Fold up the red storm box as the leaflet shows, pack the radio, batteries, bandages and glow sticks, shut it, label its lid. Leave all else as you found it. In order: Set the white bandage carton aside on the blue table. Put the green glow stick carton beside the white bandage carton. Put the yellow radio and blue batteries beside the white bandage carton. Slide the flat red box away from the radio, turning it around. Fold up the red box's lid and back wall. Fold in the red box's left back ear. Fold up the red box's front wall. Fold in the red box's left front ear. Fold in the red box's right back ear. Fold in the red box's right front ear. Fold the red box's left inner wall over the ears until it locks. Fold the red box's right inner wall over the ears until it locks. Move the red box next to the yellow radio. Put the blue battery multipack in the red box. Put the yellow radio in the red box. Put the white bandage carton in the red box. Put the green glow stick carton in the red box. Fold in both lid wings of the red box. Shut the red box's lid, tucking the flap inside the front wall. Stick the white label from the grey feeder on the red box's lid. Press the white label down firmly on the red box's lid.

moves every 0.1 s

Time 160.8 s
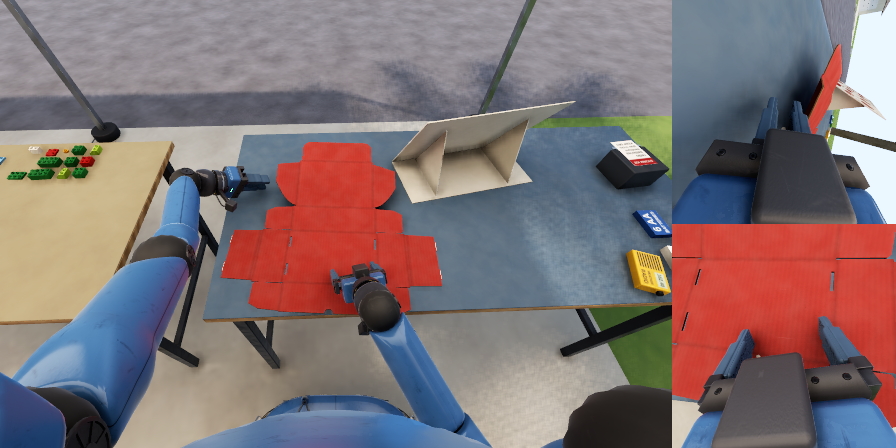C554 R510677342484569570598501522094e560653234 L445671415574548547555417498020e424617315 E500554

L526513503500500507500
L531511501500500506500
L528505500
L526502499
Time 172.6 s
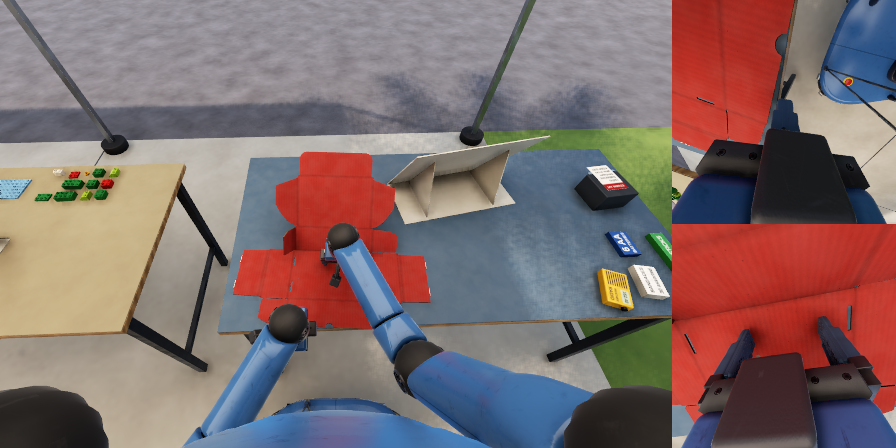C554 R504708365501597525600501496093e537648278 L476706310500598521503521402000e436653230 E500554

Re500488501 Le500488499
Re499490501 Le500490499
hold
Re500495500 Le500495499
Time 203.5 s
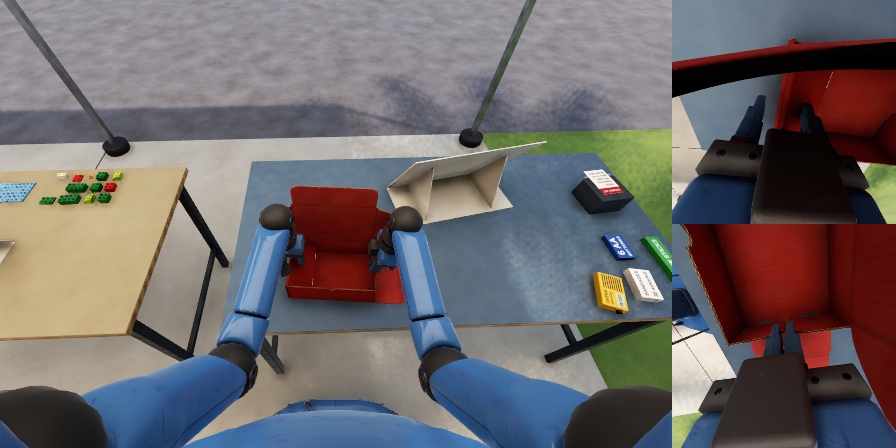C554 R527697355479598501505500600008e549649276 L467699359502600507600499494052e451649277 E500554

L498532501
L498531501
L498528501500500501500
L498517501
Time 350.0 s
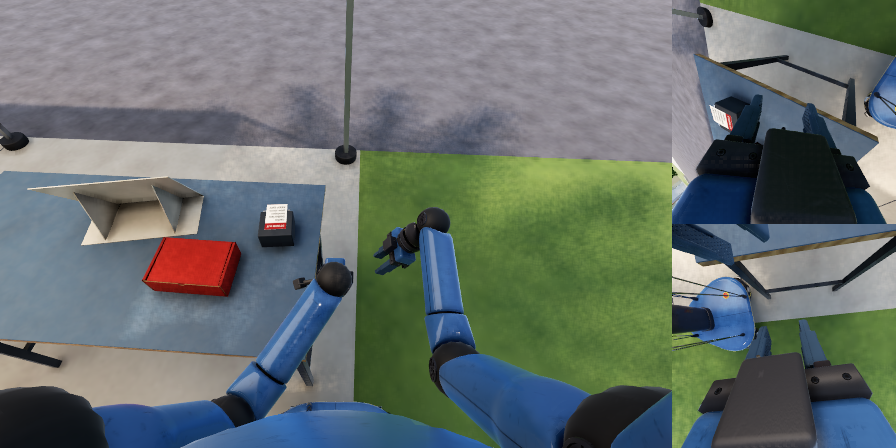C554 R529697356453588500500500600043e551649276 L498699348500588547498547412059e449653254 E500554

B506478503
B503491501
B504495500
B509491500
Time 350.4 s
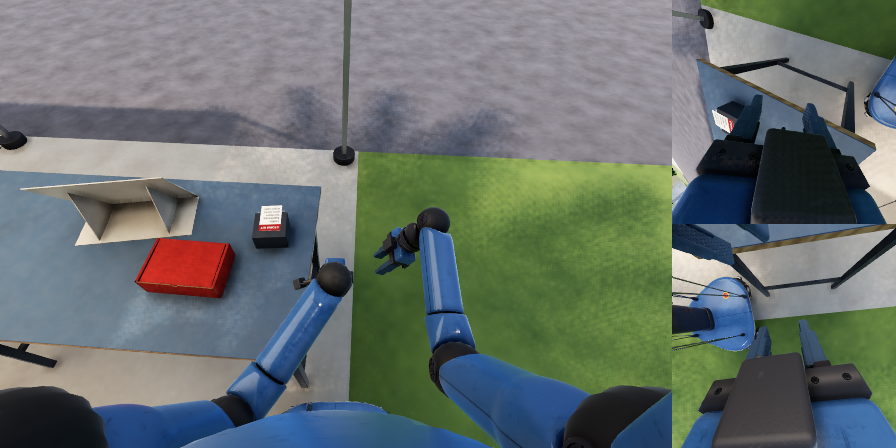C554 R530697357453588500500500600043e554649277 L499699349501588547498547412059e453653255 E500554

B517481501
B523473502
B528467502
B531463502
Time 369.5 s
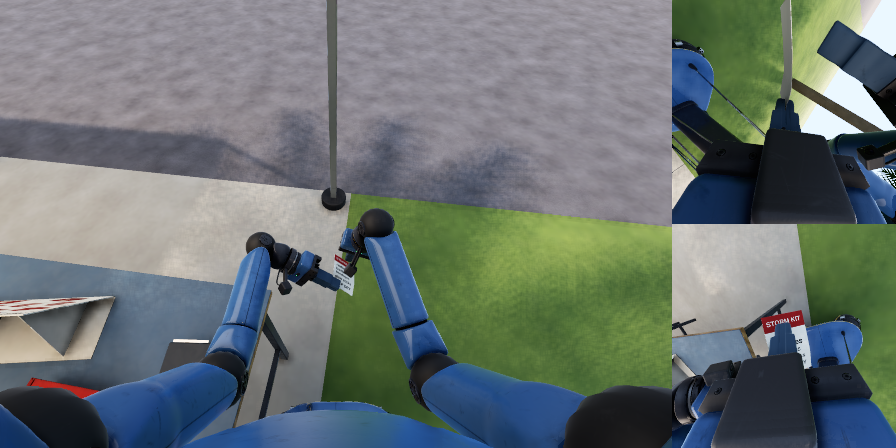C554 R508691358478596519595526481000e545650269 L501693336584549476551414503000e447650269 E500554

B450500501
B443500501
B440500502
B440500502
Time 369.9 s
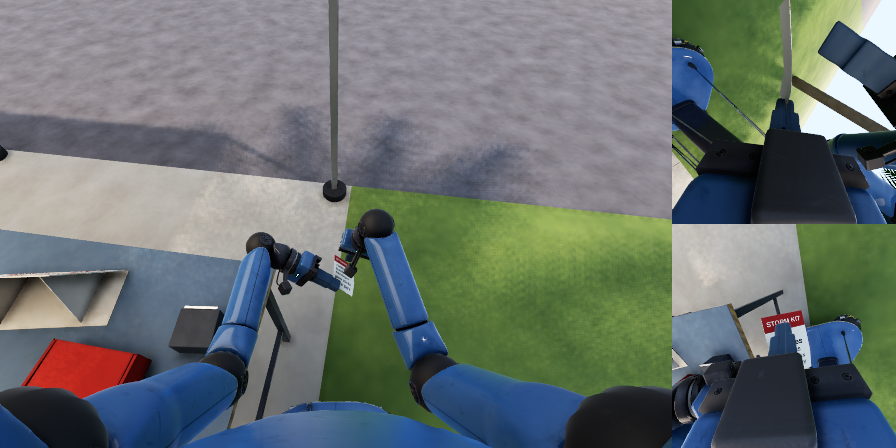C554 R508690359478595521595526481000e545650273 L501693338584549476551414502000e447650273 E500554

B444500501
B452500501
B462500501
B473500501
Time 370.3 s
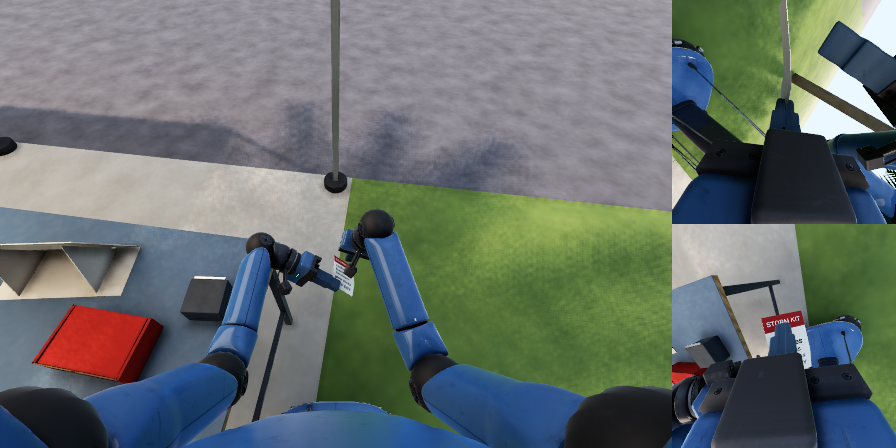C554 R508690360478595521595526481000e545650273 L501693338584549477551414502000e447650274 E500554

B486500500
B494502500
B492506500
R500502503 B481511501
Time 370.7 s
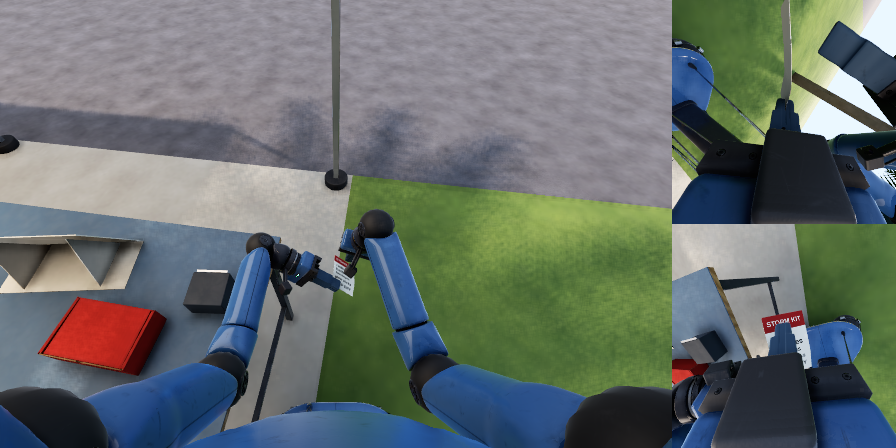C554 R508691358478595520595526481000e544650271 L500693337584550476551414503000e446650271 E500554

B470516501
B460520501
L498495491 B454523501
B451524502
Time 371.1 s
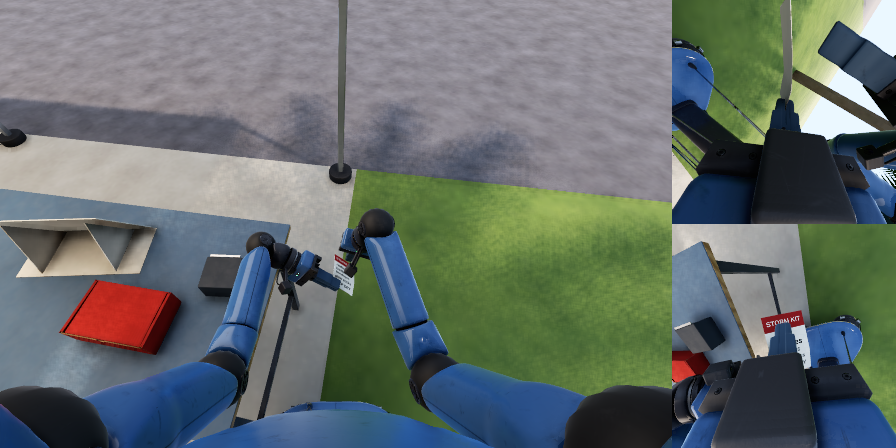C554 R508690359478595520595526481000e545650272 L501693337584549476551414502000e447650273 E500554

B452525502
B454524501
B458523501
B463520501
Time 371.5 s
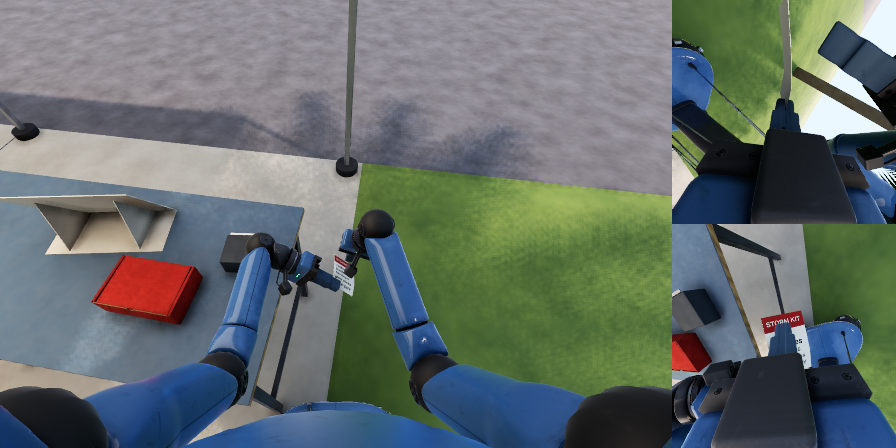C554 R509690359478595520595526481000e545650271 L501693337584549476551414502000e447650272 E500554

B470516501
B477511501
B487506501
B496503500
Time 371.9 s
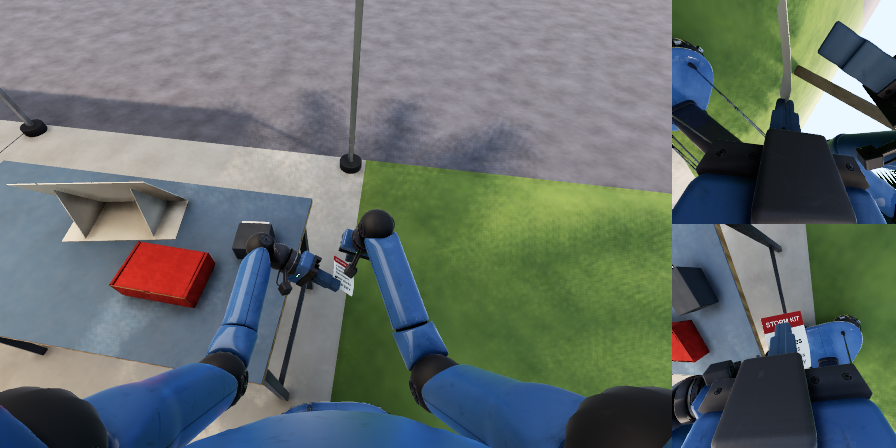C554 R509690360478595521595526481000e546650274 L501692338584549477551414502000e448650274 E500554

B498506500
B494514500
B488522501
B484529501
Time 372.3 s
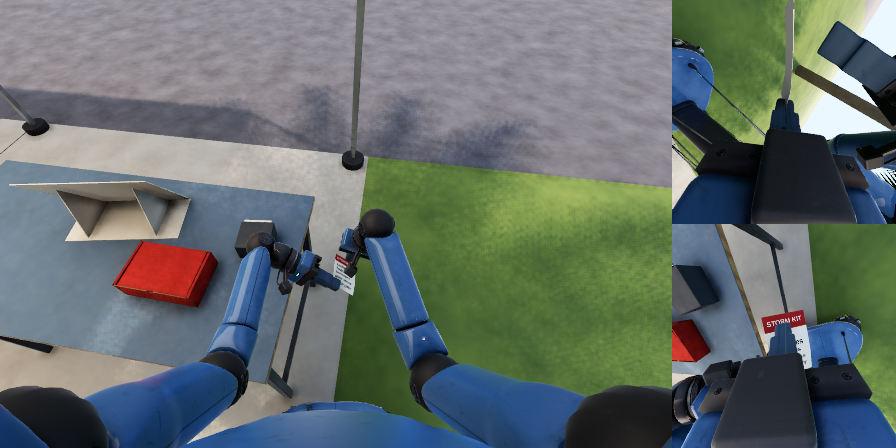C554 R507691358477595520594527481000e542650269 L499693336583550476552415503000e445650270 E500554

B481535501
B479540501
B478541502
B478542501
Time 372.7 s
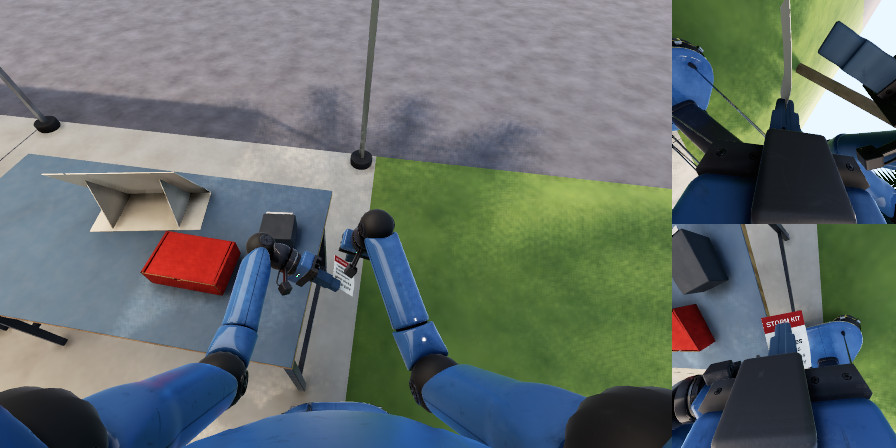C554 R509690359478595521595526481000e545650273 L501693338584549476551414502000e447650273 E500554

B479541501
B480539501
B481535502
B483531501
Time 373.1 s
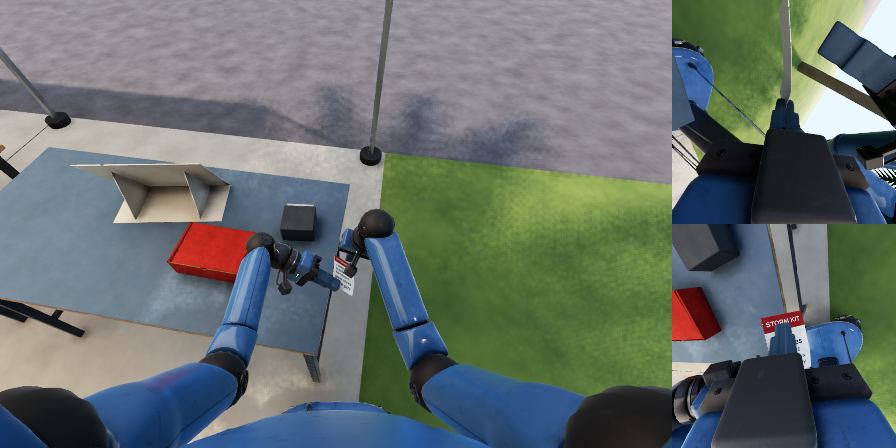C554 R509690359478595520595526481000e545650272 L501693337584549476551414502000e448650272 E500554

B486526501
B490518500
B495510500
B499505500
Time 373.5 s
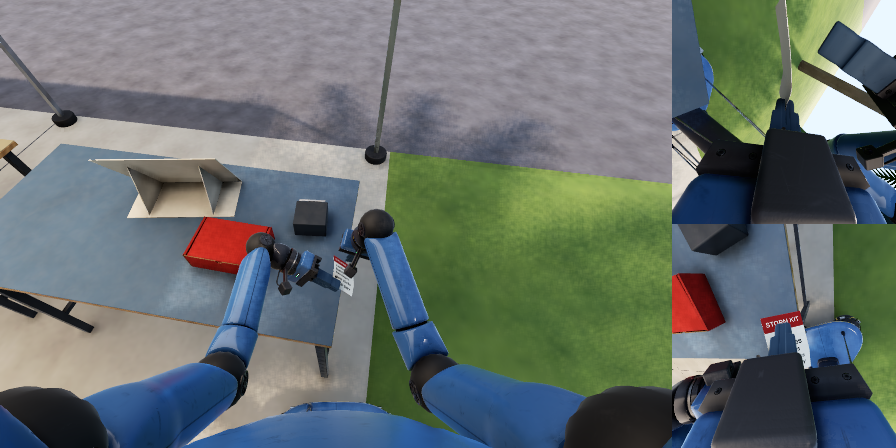C554 R509690359478595521595526481000e546650272 L501693338584549477551414502000e448650273 E500554

B501509501
B503519501
B504531500
B505542500
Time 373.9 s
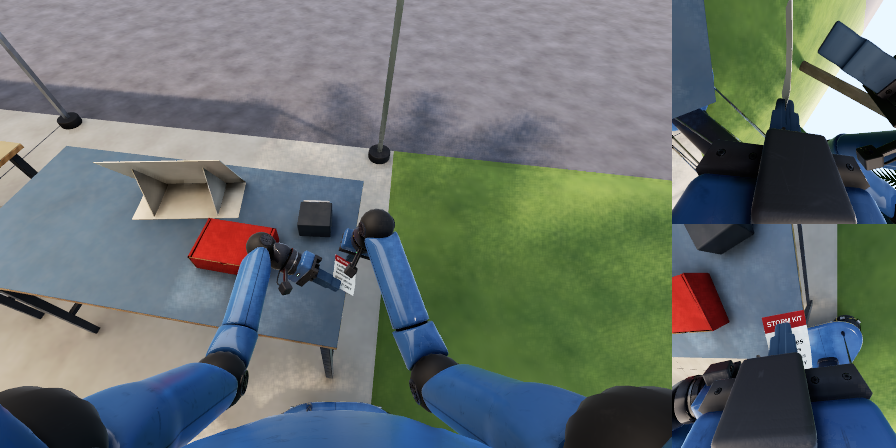C554 R507690359477595520594527481000e541650272 L499693337583550476552415502000e444650272 E500554

B505551501
B506556502
B506556501
B506554501
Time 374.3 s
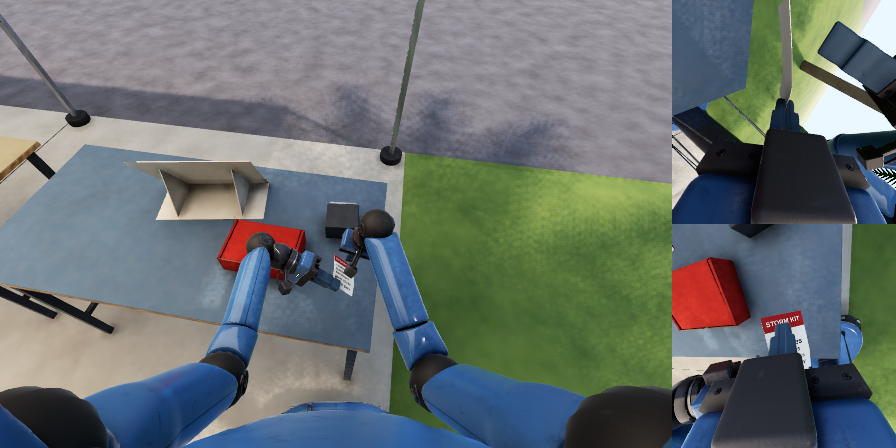C554 R509690359478595521595526481000e546650272 L501693337584549476551414502000e448650272 E500554

B506550500
B505544500
B504535501
B503525501
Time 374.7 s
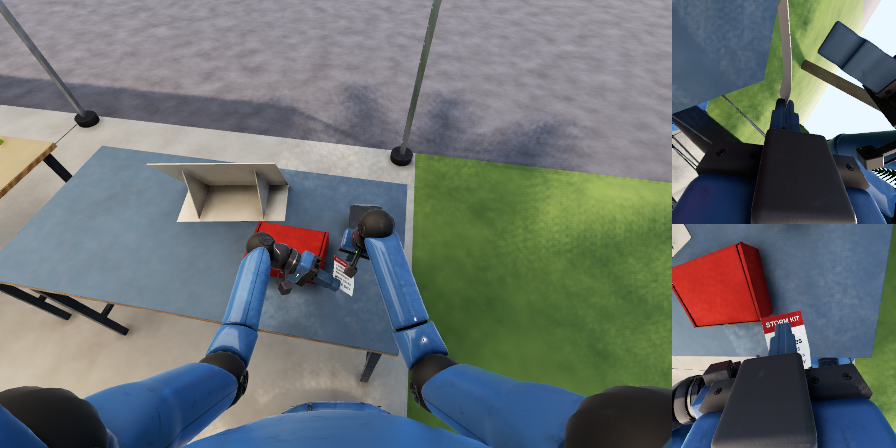C554 R509690359478595520595526481000e546650271 L501693337584549476551414502000e448650272 E500554

B502513500
B502505500
B506506500
B512513500
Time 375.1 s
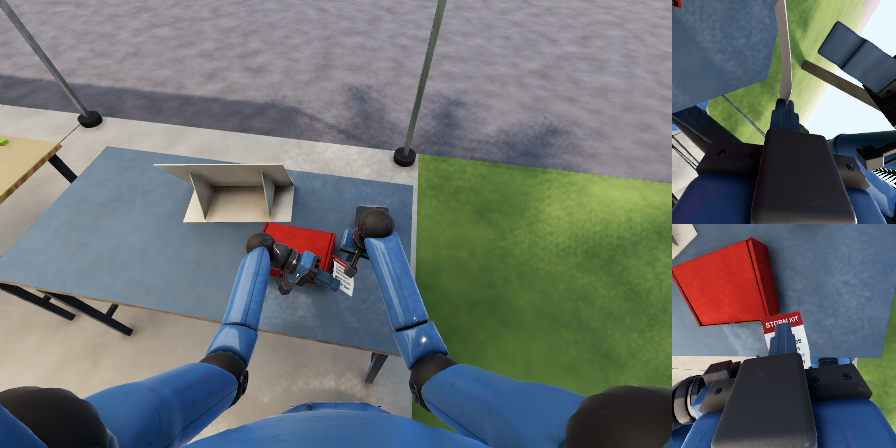C554 R508690359478595521595526481000e544650272 L500693338584549476551414502000e446650273 E500554

B519522500
B525529500
B529534500
B531537501
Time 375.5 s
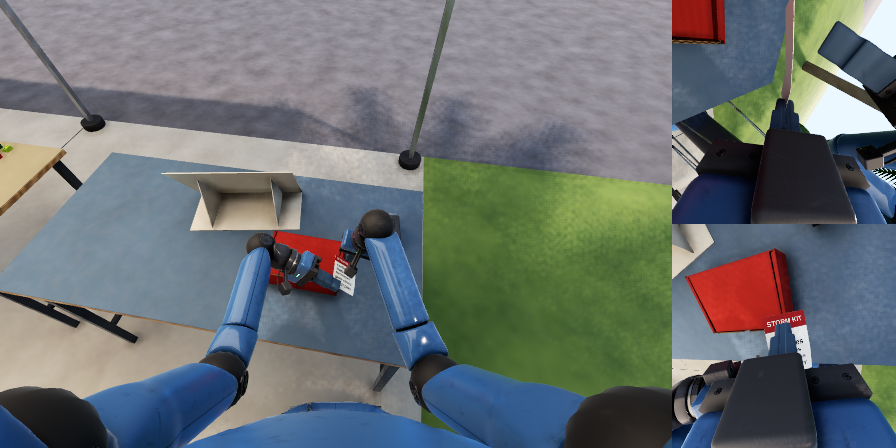C554 R509690359478595521595526481000e545650272 L501693337584549476551414502000e447650273 E500554

B532538500
B532537500
B530534500
B527531500
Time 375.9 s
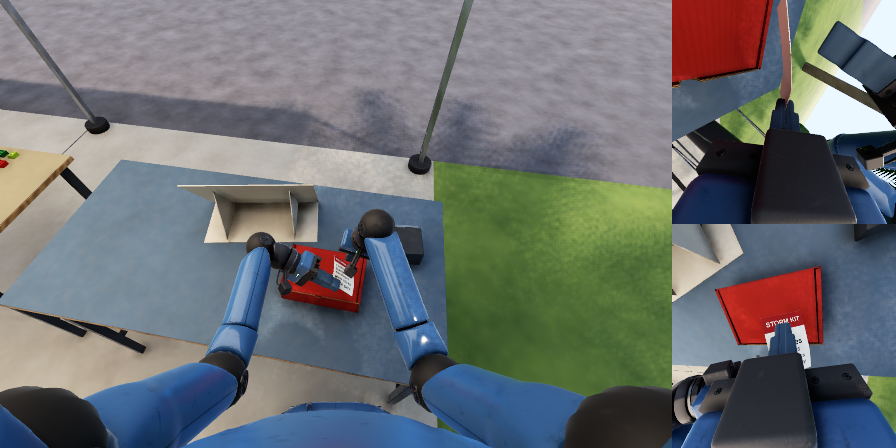C554 R508690359478595520595526481000e545650272 L501693337584549476551414502000e447650272 E500554

B523526500
B518521500
B512514500
B506507500
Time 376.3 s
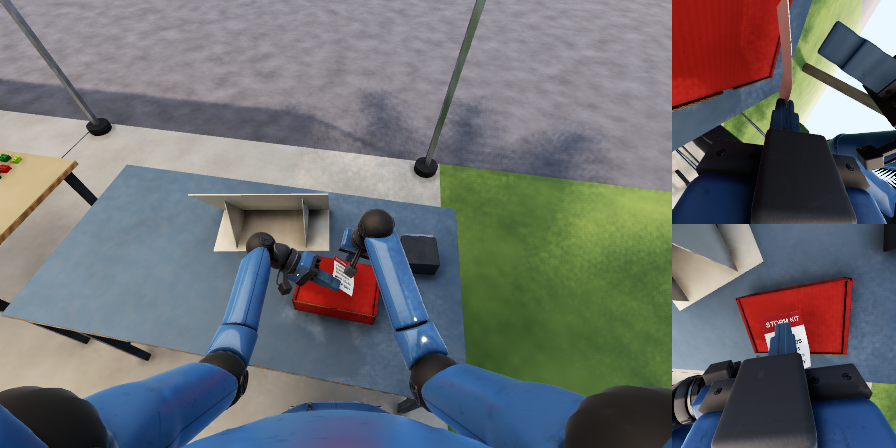C554 R509691358478595520595526481000e546650271 L501693337584549476551414503000e448650271 E500554

hold
hold
hold
hold
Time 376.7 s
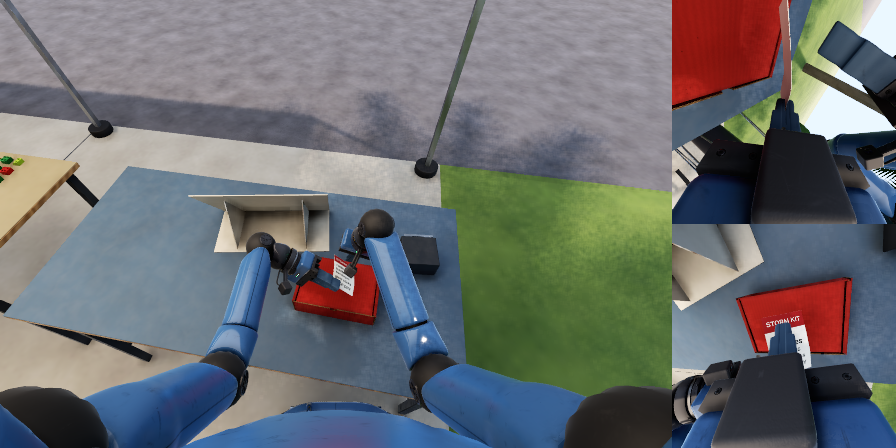C554 R508690359478595521595526481000e544650272 L500693338584550476551414502000e446650273 E500554

hold
hold
hold
hold
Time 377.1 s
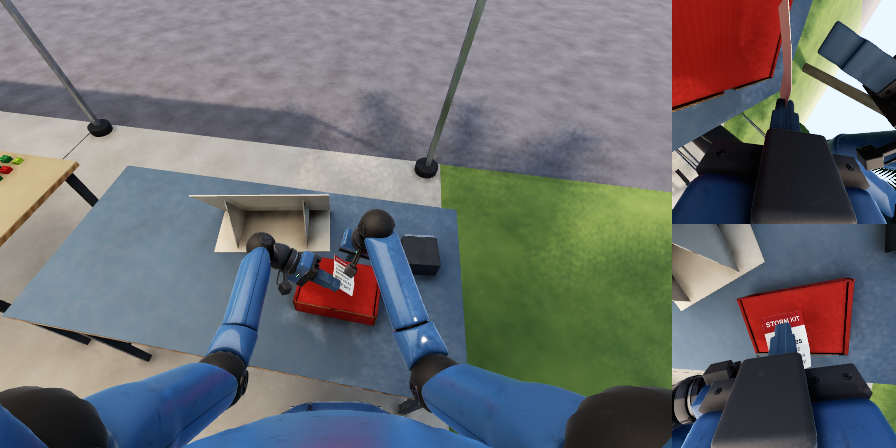C554 R509691359478595520595526481000e545650271 L501693337584549476551414503000e448650272 E500554

hold
L502512501
R500502500 L503526503
R501514502 L501529502
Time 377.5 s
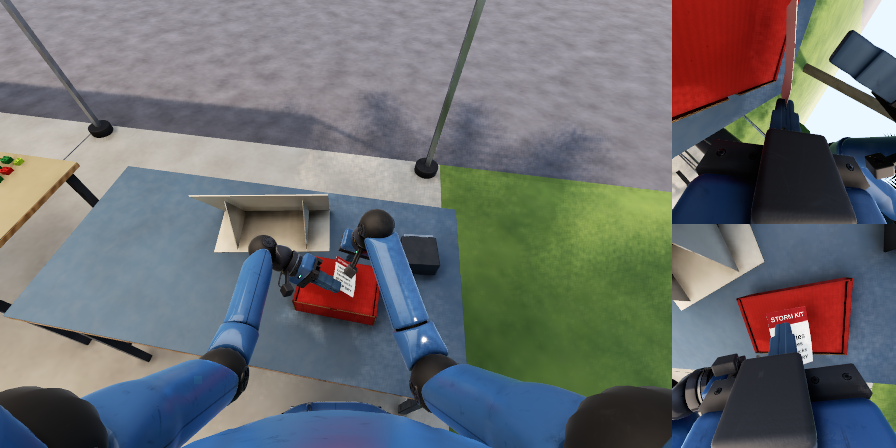C554 R508691359478595521595526481000e545650272 L501698338584549476551414502000e447649275 E500554

R502526503 L500526502
R502529501 L500522501
R501527500 L500518500
R501526499 L500513499
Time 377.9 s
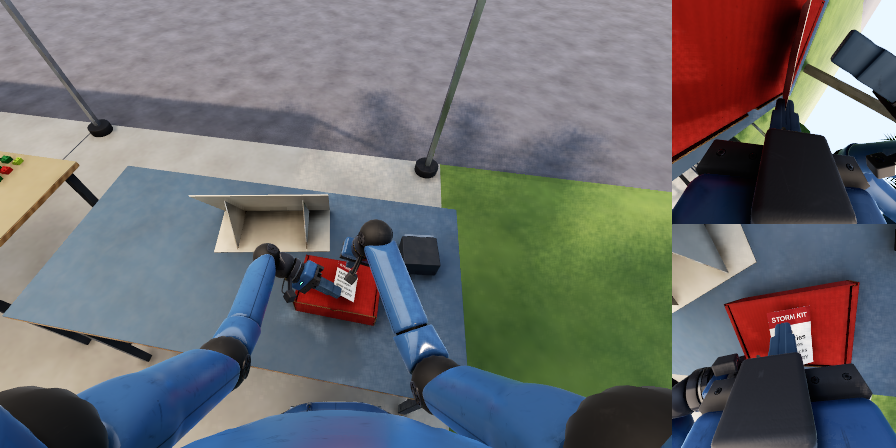C554 R509703359478595520595526481000e545650271 L501708338584549476551414502000e448647279 E500554

R500525499 L500510499
R500525500 L500506500
R500523500
R500519500
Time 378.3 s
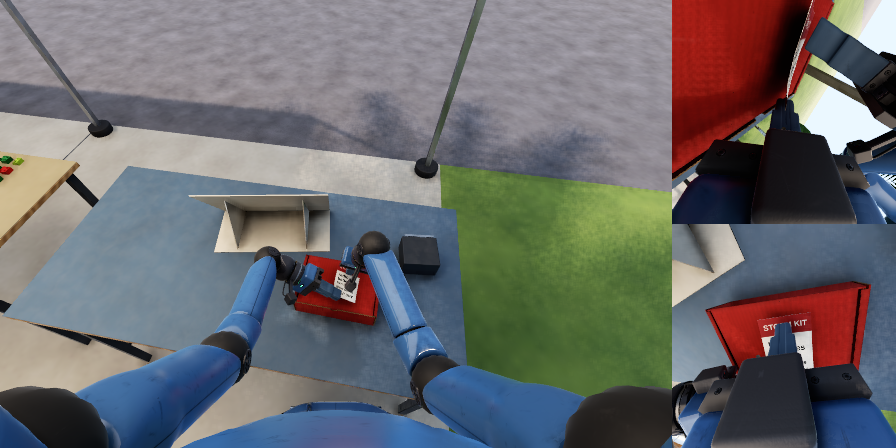C554 R509714360478595520595526481000e545650271 L502711338584549476551414502000e448647281 E500554

R500514500
R500507499
hold
L500500499500500500500
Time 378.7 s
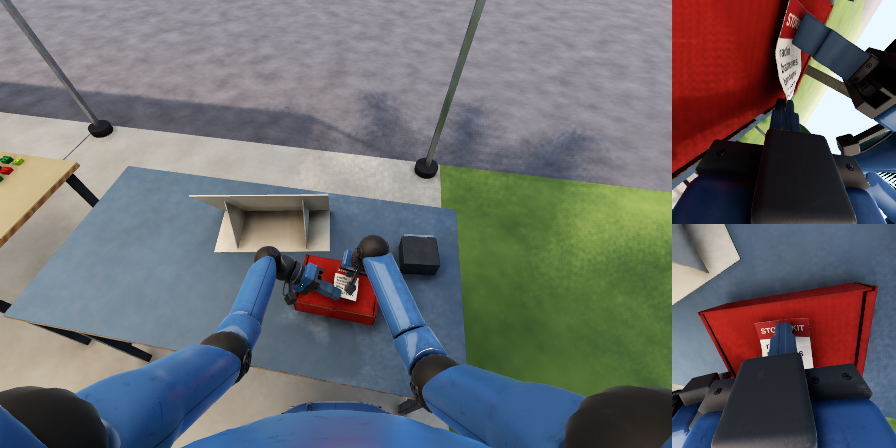C554 R509717360478595521595526481000e545650272 L501711339584550477551414502000e448647281 E500554

hold
hold
L500499499500501500512
hold
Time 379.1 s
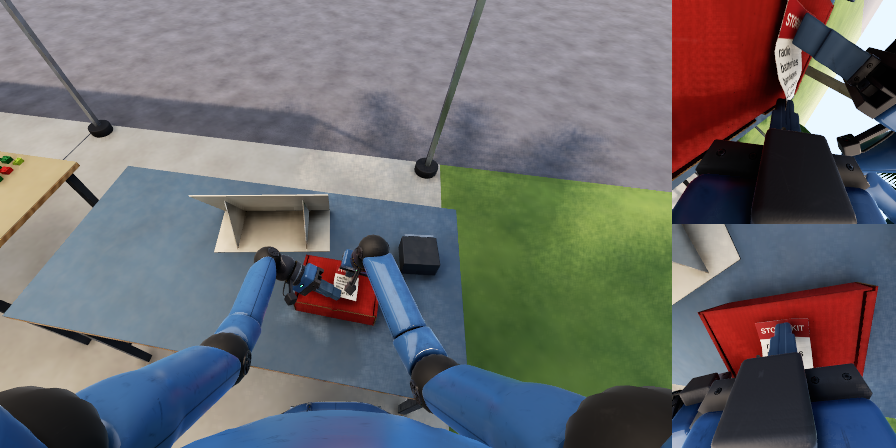C554 R509717360478595521595526481000e545650272 L501711339584550477552414502000e448647280 E500554

hold
hold
hold
hold
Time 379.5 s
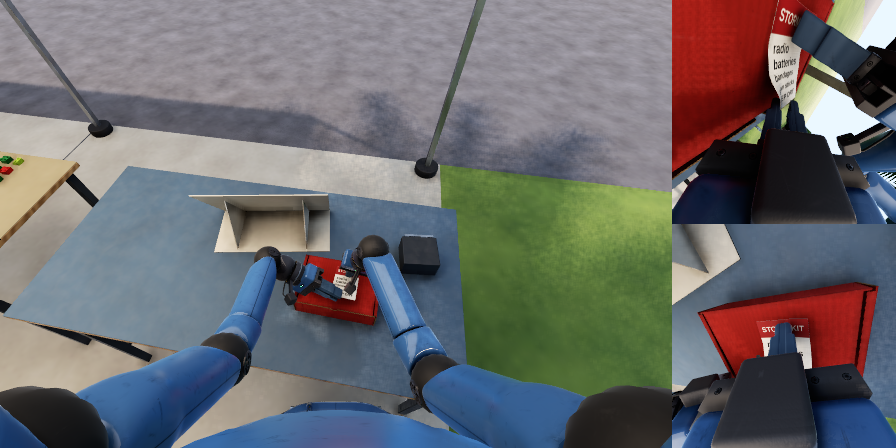C554 R509717360478595521595526481000e545650272 L501711338584550477552414502012e448647280 E500554

L499499499
L492498489
L483496481501500500500
L471497491504500501500
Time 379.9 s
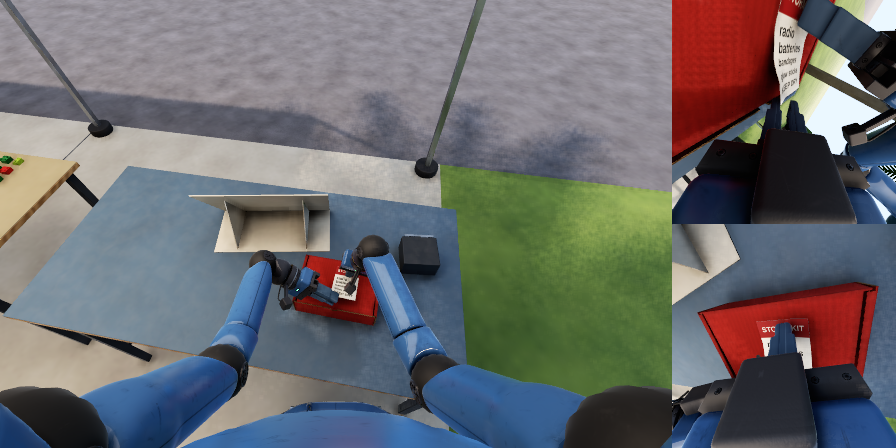C554 R509717360478595521595526481000e545650272 L498710334583550477552414501012e446650274 E500554

L462498508508500502500
L462501526509500503500
R500504500499499498500 L467504537509501503500
R500504500495499493500 L476505535507501502500
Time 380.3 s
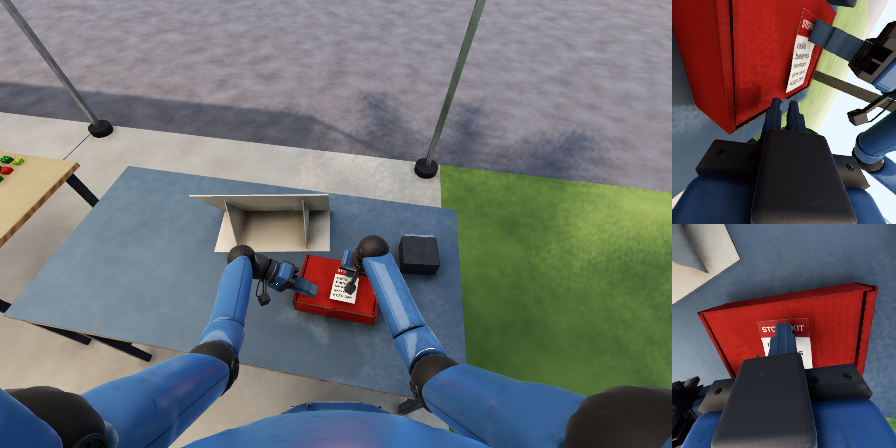C554 R509717360479595521595525481000e545650272 L482711343582555484555417490012e442648279 E500554

R499504501490499488500 L484506525505500502500
R499504502488499485500 L492508514
R498503502490499486500 L497510505
R499502502494500491500 L500511501
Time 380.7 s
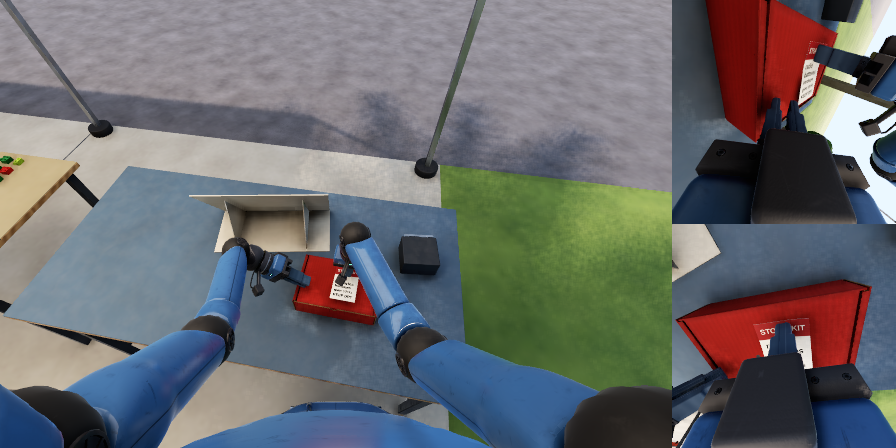C554 R509718360498600505598503481000e538644284 L477714350581557486556418487012e439643288 E500554

R497502501498500497500 L500510501
R486502503 L501507501
R477502504
R494502502
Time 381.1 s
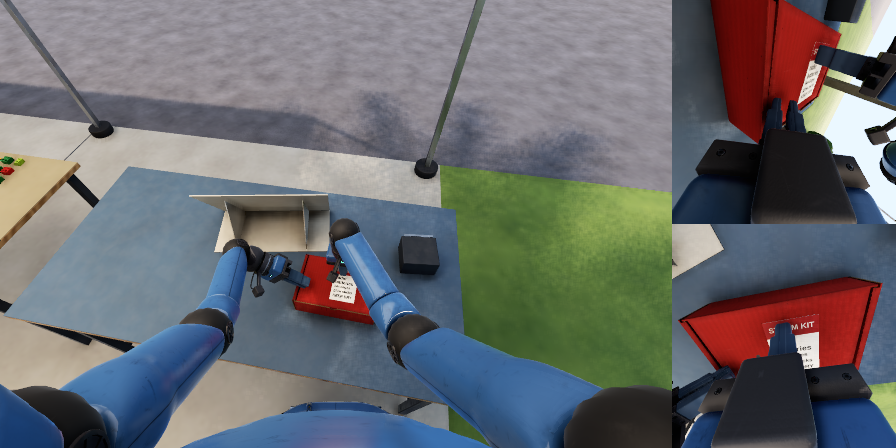C554 R504718362501600503598500481000e534641289 L477716351581557486556418486010e438642291 E500554

R518502498
R533502495 L501505500
R533502492
R520502486
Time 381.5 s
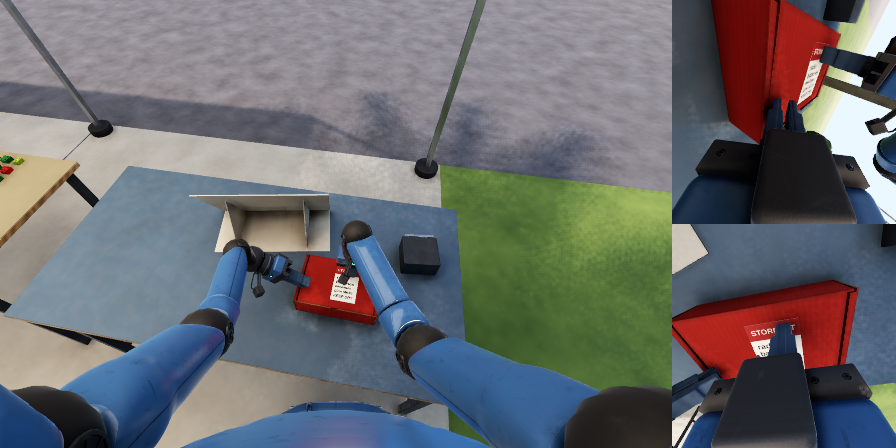C554 R514718359500600504598501481000e540645283 L477716350581556486555418487009e439642290 E500554

R502502482
R484502489
R471502500
R465502507
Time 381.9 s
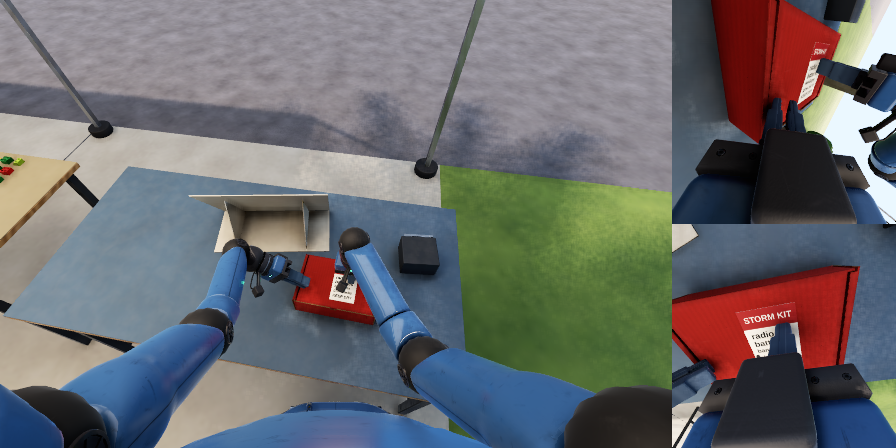C554 R509718355501600504598500481000e538646281 L477716351581557486555418486010e439642291 E500554

R467502506
R477502495
R491502484
R511502484
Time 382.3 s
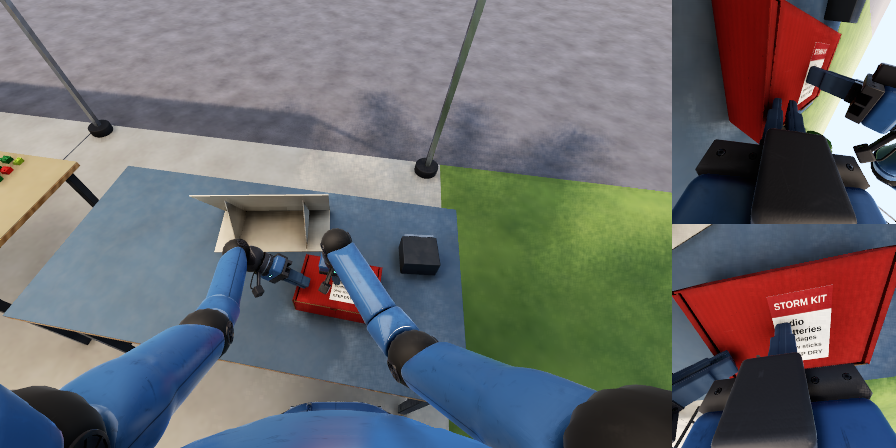C554 R500718352501600504598500481000e535645280 L477716350581557486555418487009e439642290 E500554

R526502489
R533502493
R531502494
R518502488
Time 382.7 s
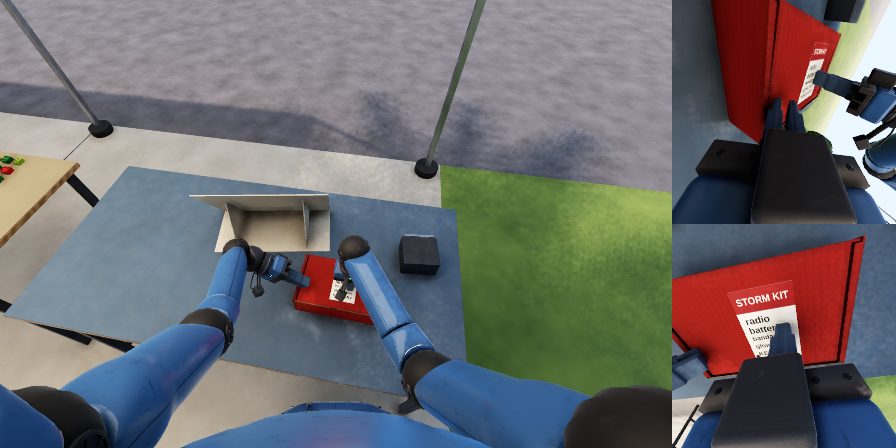C554 R511718348500600504598501481000e542649273 L477716350581557486555418486009e439642291 E500554

R502502482
R484502489
R472502501
R466502507
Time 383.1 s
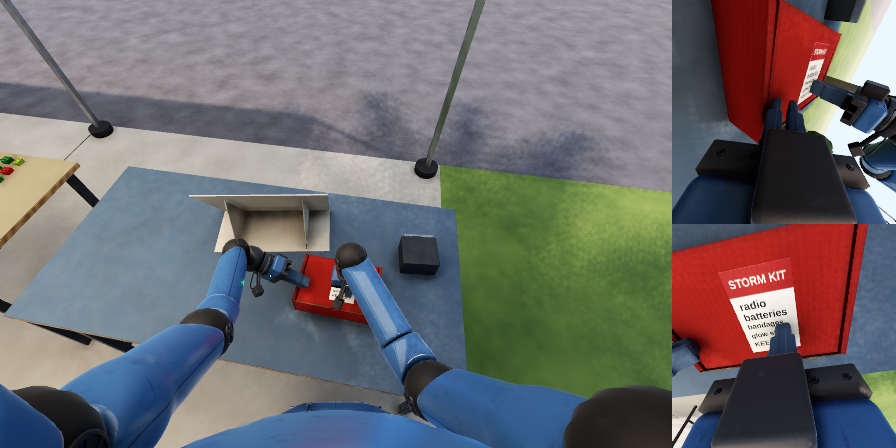C554 R507718344501600503598500481000e541650271 L477715351581557486556418486010e439642291 E500554

R467502507
R477502496
R490502485
R510502484
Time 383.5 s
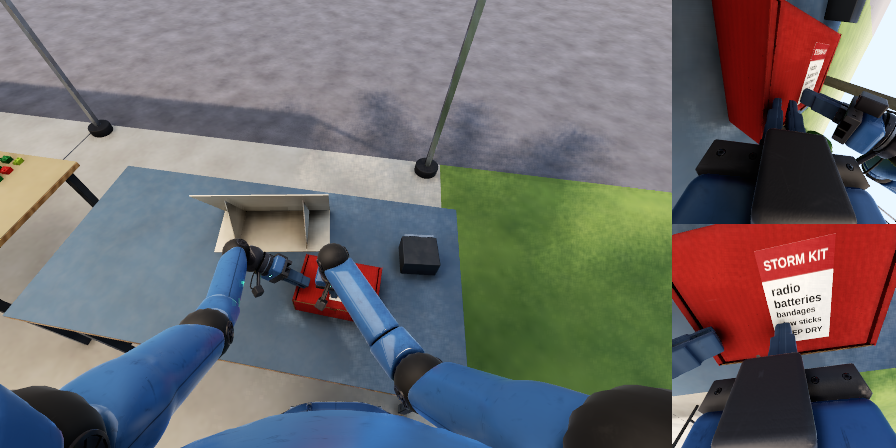C554 R498718342501600504598500481000e538649271 L477716350581557486555418487009e439642290 E500554

R526502489
R534502493
R532499495 L502503500
R520488498 L502491500
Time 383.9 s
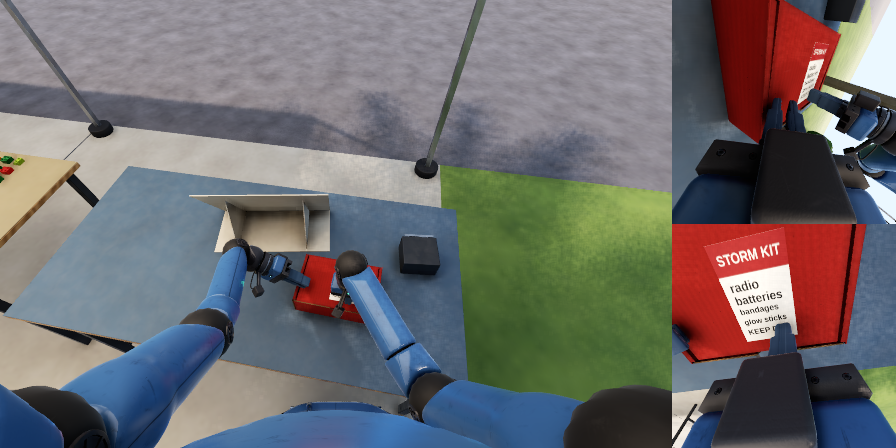C554 R510718338500600503598501481000e544652264 L477715350581557486555418486010e439642290 E500554

R506477501 L502479500
R500482501 L501482499
L500493498
hold
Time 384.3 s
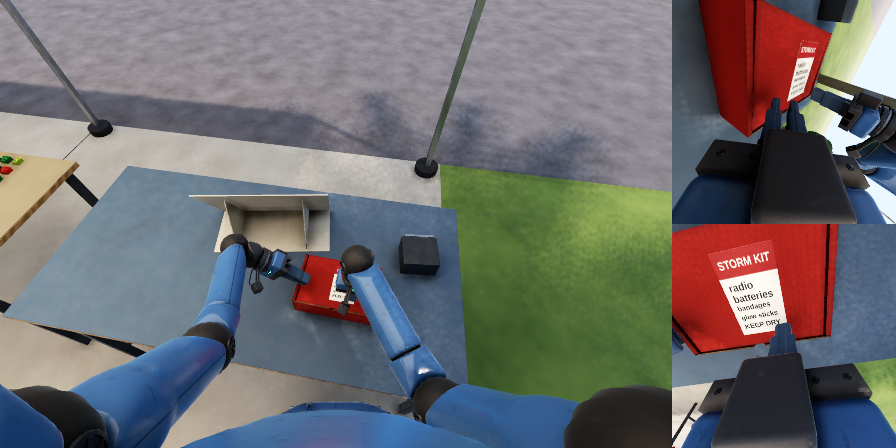C554 R512712337500600503598500481000e545652263 L477709350580558486556418487012e440645284 E500554

hold
hold
hold
R499500500 L500500501
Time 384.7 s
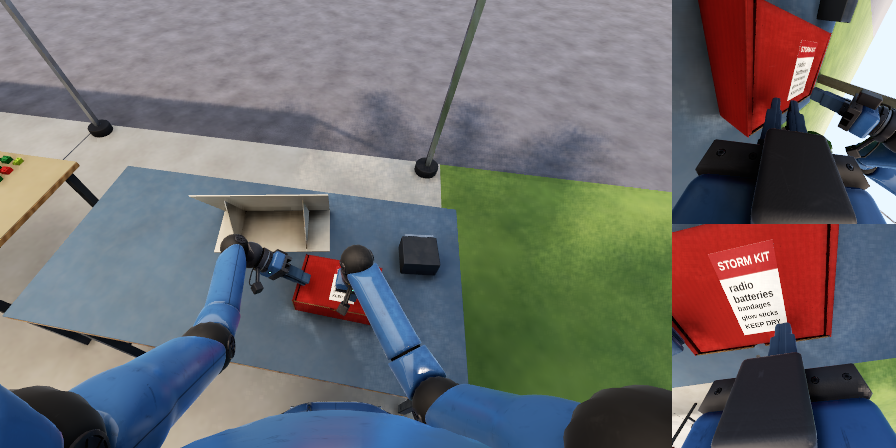C554 R512712337501600503598500481000e545652262 L477709349581558486556418487012e440645284 E500554

R499500501
hold
hold
L500500501
